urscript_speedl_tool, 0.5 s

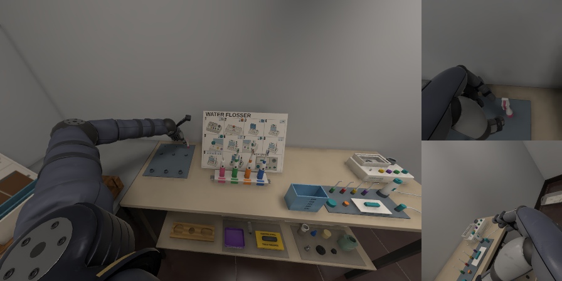R 550 277 -127, -14 21 97, 99 -3 15, 96, tips 15 -12 123, 21 106 124, 4 106 125, -13 107 122, -28 104 102. L -161 499 685, 33 93 16, 43 0 -90, 14, tips 15 -26 124, 15 -67 125, 6 -44 74, -10 -40 66, -22 -39 60. Base. Head 36 36. Camera 567, 0 59 81, 100 0 0

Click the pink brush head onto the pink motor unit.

speedl(in_tool([0.000, 0.000, 0.000, 0.00, 0.00, 0.00]), a=5) # right
rq_move(0) # right
set_thumb([0.000, 0.000, 0.000]) # right
set_index([0.000, 0.000, 0.000]) # right
set_middle([0.000, 0.000, 0.000]) # right
set_ring([0.000, 0.000, 0.000]) # right
set_little([0.000, 0.000, 0.000]) # right
speedl(in_tool([0.010, 0.000, 0.062, 0.00, 0.02, 0.02]), a=5) # left
rq_move(219) # left
set_thumb([0.000, 0.000, 0.000]) # left
set_index([0.000, 0.000, 0.000]) # left
set_middle([0.000, 0.000, 0.000]) # left
set_ring([0.000, 0.000, 0.000]) # left
set_little([0.000, 0.000, 0.000]) # left
set_base([0.000, 0.000, 0.000])
set_head([0.00, 0.00])
